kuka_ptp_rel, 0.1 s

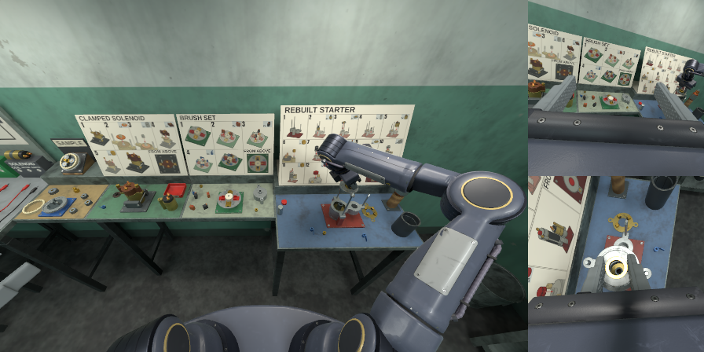R joints 30 46 56 89 91 -95 116, 544 -324 222, 16 -56 -82, -96 -27 0, 30. L joints 19 -56 -47 119 38 78 99, 160 386 454, 95 -30 -7, -28 -94 20, 110. Torso joints 535. Base. Head 0 45. Camera 52 0 749, 71 0 -71, 0 -100 0

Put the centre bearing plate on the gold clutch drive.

R: PTP_REL {A1 0.27, A2 1.27, A3 -0.77, A4 0.65, A5 -1.09, A6 0.92, A7 1.23}
R: GRIP(0.1)
